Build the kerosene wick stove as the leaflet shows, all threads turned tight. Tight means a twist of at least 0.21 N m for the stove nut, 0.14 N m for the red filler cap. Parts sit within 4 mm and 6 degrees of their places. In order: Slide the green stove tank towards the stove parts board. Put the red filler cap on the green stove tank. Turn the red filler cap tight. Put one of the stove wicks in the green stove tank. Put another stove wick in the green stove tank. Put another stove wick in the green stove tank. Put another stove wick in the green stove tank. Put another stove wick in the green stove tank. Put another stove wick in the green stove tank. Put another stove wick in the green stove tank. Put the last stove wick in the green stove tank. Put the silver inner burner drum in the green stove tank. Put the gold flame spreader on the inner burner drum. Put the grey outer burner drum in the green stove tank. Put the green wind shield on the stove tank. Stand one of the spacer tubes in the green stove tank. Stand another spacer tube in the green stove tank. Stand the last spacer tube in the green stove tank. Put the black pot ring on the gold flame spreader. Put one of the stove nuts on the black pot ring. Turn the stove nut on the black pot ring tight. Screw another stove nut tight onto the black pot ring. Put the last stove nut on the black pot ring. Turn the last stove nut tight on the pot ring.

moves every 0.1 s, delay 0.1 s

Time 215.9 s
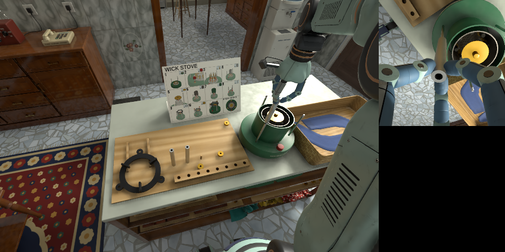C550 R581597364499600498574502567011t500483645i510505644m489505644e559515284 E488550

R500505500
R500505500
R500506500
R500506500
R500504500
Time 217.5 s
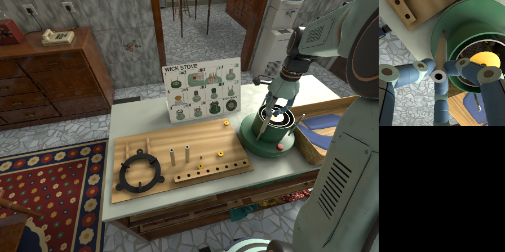C550 R580615364499600497575503566011t500483645i510505644m489505644e560517289 E488550

R499538500
R498535500
R498527500
R498517499
R498507499
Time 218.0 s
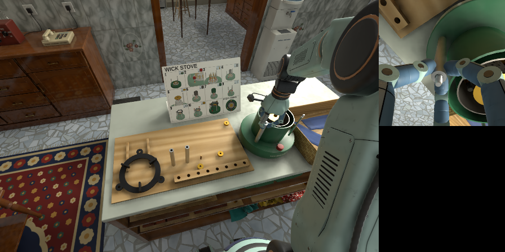C550 R581633364499600497575503566011t500483645i510506644m489506645e561522296 E488550

R498503500
R498501500
Ri488487491
R500500500
hold
R499500500
hold
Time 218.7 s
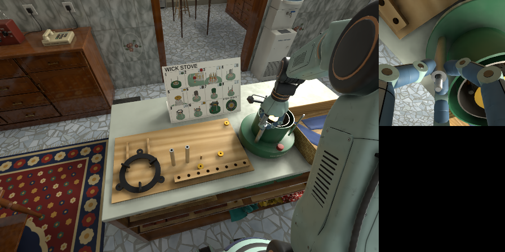C550 R581633364499600497575503566011t500483645i510505644m489505644e562523297 E488550

R500500500
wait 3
Ri488490491m513490491
Rt500507497i494494496m507495496
Rt500499500i501500500m499500500
Rt500498500i502501500m498501500
Rt500496500i504502500m496502500
Rt500494500i508505500m492505500
Rt500493501i509505501m491506501
Rt500497501i507504502m494504502
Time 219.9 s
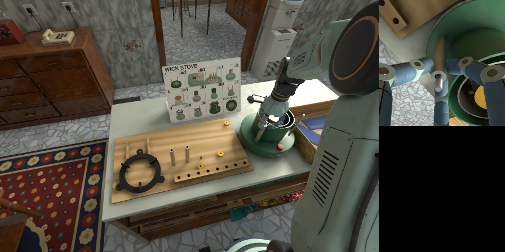C550 R581633364499600497575503566020t500479645i514508645m485508645e562523296 E488550

hold
R499494500i502501501m499501501
R498486500
R494474499i501501500
R490463498500502500500i499500500m501500500
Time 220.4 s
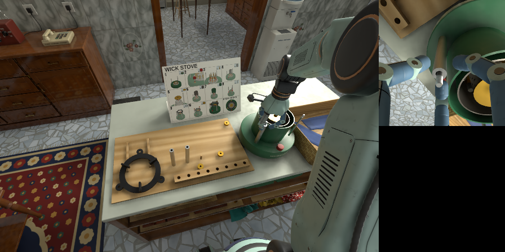C550 R580629364499600497575503566032t500475646i521512646m479512647e561521294 E488550

R483464496500505500500t500502500i497498499m504498499
R476475494500509500500t500506498i491495497m509495497
R468489493500512500500t500503499i497498499m504498499
R461502491500515500500t500499501i502501501m498501501
R456510490500518500500
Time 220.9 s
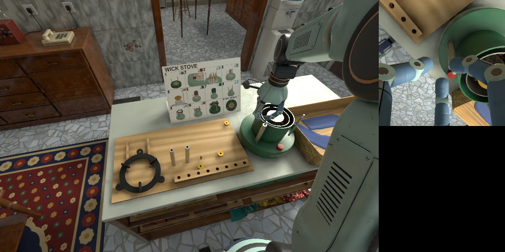C550 R567616361499600498584502554021t500479645i516509645m485509645e554515285 E488550

R455513489500518500500t500498501
R455513489501518500500
R455513489501518500500
R455513489500518500500
R454514489500519500500
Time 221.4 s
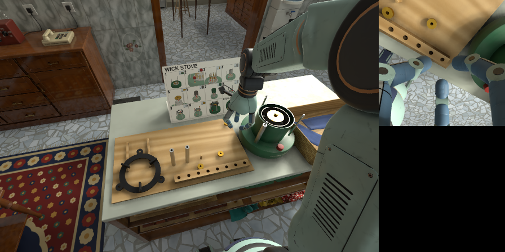C550 R545623355499600499597501526029t500477646i520511646m481511647e549514283 E488550

R454514489500519500500
R455513489501518500500
R455513489501518500500
R454514489500519500500
R456513490500517500500
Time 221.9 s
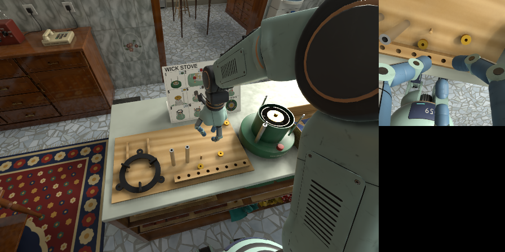C550 R517631349500600500599500488030t500477646i520511646m481511647e539516285 E488550

R460512491500515500500
R468510492500511501500
R477507494
R487503497
R495501499500500500500
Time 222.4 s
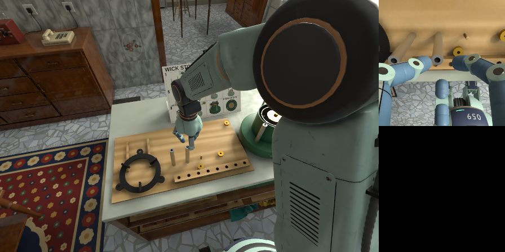C550 R501636345500600500595500469030t500477646i520511646m481511647e533518287 E488550

hold
hold
R502505500
R503511500501501501500
R502516501
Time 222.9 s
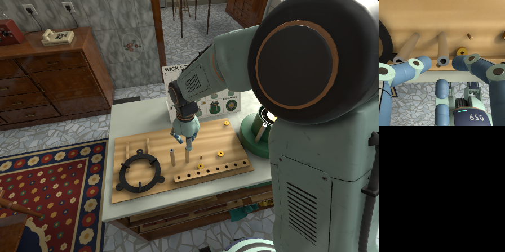C550 R500638345500600500595500469030t500477646i520511646m481511647e533519288 E488550

R501519500t500505500i496498500m504498500
R500517500t500504499i495497498m505497498
R500511500t500504500i496498500m504498500
Rt500504500i496498500m504498500
R500501500
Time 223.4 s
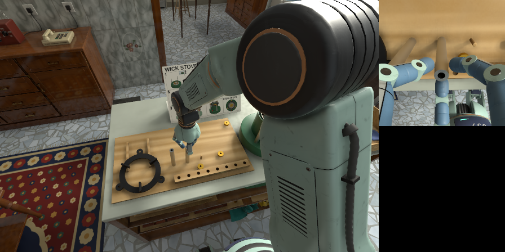C550 R500645345499600500595501468021t500481646i516509646m485509646e531522291 E488550

R500500500t500504500i497498500m504498500
Rt500504500i496498500m504497500
Rt500504500i496498500m504497500
Rt500503498i496497497m505497497
Rt500509495i488493493m513493492
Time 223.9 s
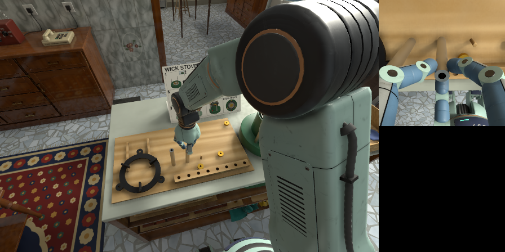C550 R500645345499600501595501468014t500485647i513508647m487508648e531522291 E488550

Rt500515491i481489487m520488486
Rt500517491i480489487m520488486
R500498500t500516491
R500491500t500511494i487492492m513492492
R500482500t500511495
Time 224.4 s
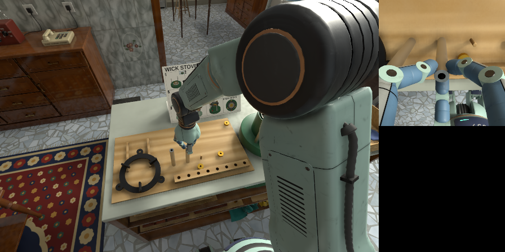C550 R500645345499600500595501468011t500486646i512507646m489507646e531522291 E488550

R503471501
R509462502
R522461505500504500500t500513494i485491491m514490491
R536464508500509499500t500515492i483490489m516489489
R547467511499512499500t500516491i482489488m518488487
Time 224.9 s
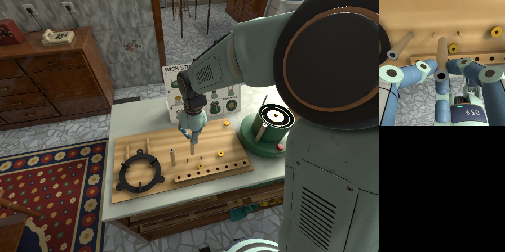C550 R507627346499600501593501464011t500486646i512507646m489507646e537516283 E488550

R553469513499514500500
R556470514500515500500i482488488
R557470513500515499500
R557470513500515499500
R557470513500515499500
